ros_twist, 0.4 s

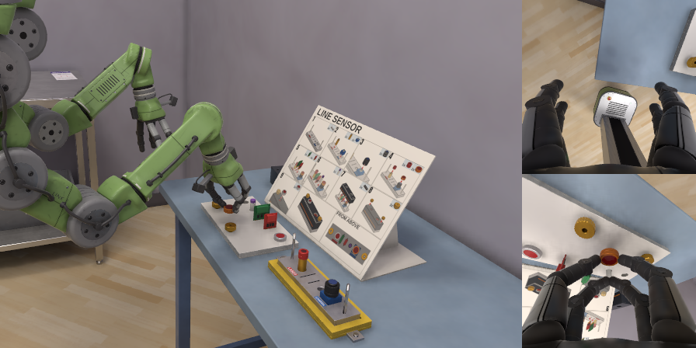R 551 55 68, 37 27 -89, -58 82 0, 23, tips 19 -18 147, 18 20 146, -18 6 145, -18 -5 146. L 406 338 106, 19 -10 -98, 28 -95 15, 126, tips 18 74 147, 18 -74 147, -18 -74 147, -18 74 147. Base. Camera 231 -1022 598, 31 87 -38, 95 -31 6

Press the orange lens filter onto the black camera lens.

right_twist: {linear: {x: 0.009, y: -0.173, z: 0.053}, angular: {x: -0.02, y: 0.04, z: -0.35}}
right_gripper: {position: 0.007}
right_thumb: {thumb_x: -0.002, thumb_y: 0.006, thumb_z: -0.004}
right_index: {index_x: 0.000, index_y: -0.008, index_z: -0.004}
right_middle: {middle_x: 0.000, middle_y: -0.007, middle_z: -0.006}
right_ring: {ring_x: 0.000, ring_y: 0.007, ring_z: -0.006}
left_twist: {linear: {x: 0.000, y: 0.000, z: 0.000}, angular: {x: 0.00, y: 0.00, z: 0.00}}
left_gripper: {position: 0.126}
left_thumb: {thumb_x: 0.000, thumb_y: 0.000, thumb_z: 0.000}
left_index: {index_x: 0.000, index_y: 0.000, index_z: 0.000}
left_middle: {middle_x: 0.000, middle_y: 0.000, middle_z: 0.000}
left_ring: {ring_x: 0.000, ring_y: 0.000, ring_z: 0.000}
cmd_vel: {linear: {x: 0.000, y: 0.000}, angular: {z: 0.000}}
